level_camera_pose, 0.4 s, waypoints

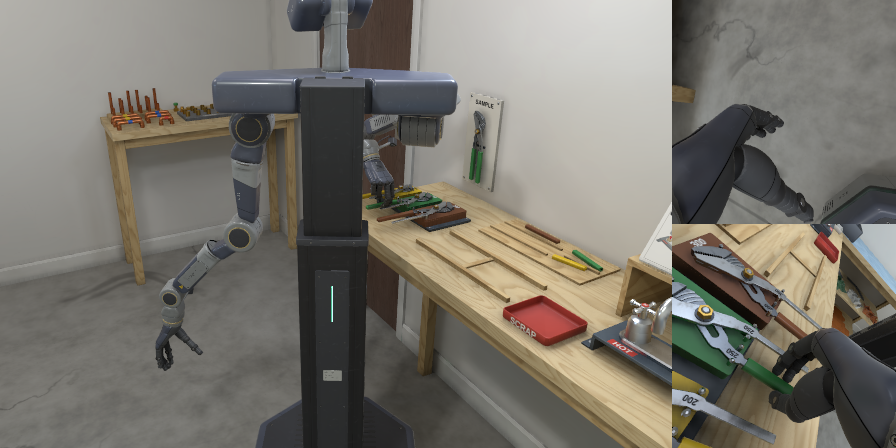R 152 717 1764, -1 100 0, 48 0 -88, 17, tips 15 29 124, 24 62 126, 6 61 125, -10 42 56, -22 42 51. L -466 1116 1481, 47 88 -11, 86 -48 -18, 96, tips 15 12 123, 21 -106 124, 4 -106 125, -13 -107 122, -28 -104 102. Base. Camera 1612, 0 41 91, 100 0 0
R538679691499600500548500412017t500500500i500500500m500500500r500500500l500500500 L384779620547588489586452482096t500500500i500500500m500500500r500500500l500500500 B500500500

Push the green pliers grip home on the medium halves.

R537679690499600500548500412021t500499500i500502500m500504500l501499501 L384779620547588490586452482096
